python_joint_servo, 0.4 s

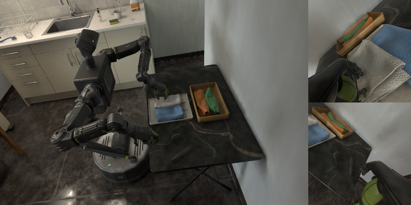R joints 86 104 -67 105 101 -72 -7, 358 -510 179, 0 0 -100, 99 16 0, 80, tips 15 -1 124, 24 94 126, 7 94 125, -10 41 66, -21 39 59. L joints 99 15 -108 115 54 -82 108, 431 -13 29, 1 0 -100, -100 0 -1, 31, tips 15 -24 124, 23 -70 125, 6 -70 125, -10 -40 67, -21 -39 60. Torso joints 256. Base. Camera 525 -1177 1029, -10 74 -66, 99 0 -15
right.servo_j([1.498, 1.823, -1.165, 1.841, 1.760, -1.248, -0.126])
right.gripper.move(0.080)
right.move_thumb(0.015, -0.001, 0.124)
right.move_index(0.024, 0.094, 0.126)
right.move_middle(0.007, 0.094, 0.125)
right.move_ring(-0.010, 0.041, 0.066)
right.move_little(-0.021, 0.039, 0.059)
left.servo_j([1.722, 0.258, -1.878, 2.012, 0.940, -1.427, 1.882])
left.gripper.move(0.031)
left.move_thumb(0.015, -0.024, 0.124)
left.move_index(0.023, -0.070, 0.125)
left.move_middle(0.006, -0.070, 0.125)
left.move_ring(-0.010, -0.040, 0.067)
left.move_little(-0.021, -0.039, 0.060)
torso.move(0.256)
base.move(0.000, 0.000, 0.000)

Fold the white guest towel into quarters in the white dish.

right.servo_j([1.498, 1.822, -1.165, 1.839, 1.760, -1.249, -0.127])
right.move_index(0.024, 0.094, 0.125)
left.servo_j([1.715, 0.233, -1.874, 1.989, 0.946, -1.430, 1.881])
left.gripper.move(0.032)
left.move_thumb(0.015, -0.023, 0.125)
left.move_index(0.024, -0.070, 0.125)
left.move_middle(0.006, -0.071, 0.126)
